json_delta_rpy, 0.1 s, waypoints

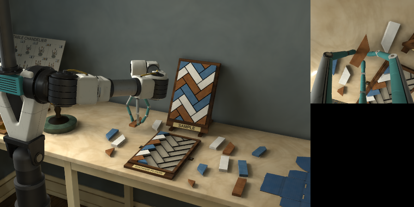R 629 -154 52, -1 1 -100, -6 -100 -1, 36, tips 0 -30 199, 17 14 197, -16 14 197. Base. Camera -963 -1072 916, 82 42 -38, 46 -89 0

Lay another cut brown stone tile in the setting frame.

{"arm": {"position": {"x": -95.4, "y": -75.3, "z": 8.5}, "rotation": {"roll": -0.9, "pitch": 4.1, "yaw": -46.2}, "grip": 0.12, "thumb": {"thumb_x": 0.0, "thumb_y": 15.6, "thumb_z": -3.8}, "index": {"index_x": -7.0, "index_y": -8.1, "index_z": -3.0}, "middle": {"middle_x": 7.5, "middle_y": -8.9, "middle_z": -3.1}}, "base": {"forward": 0.0, "left": 0.2, "turn_left": 0.0}}
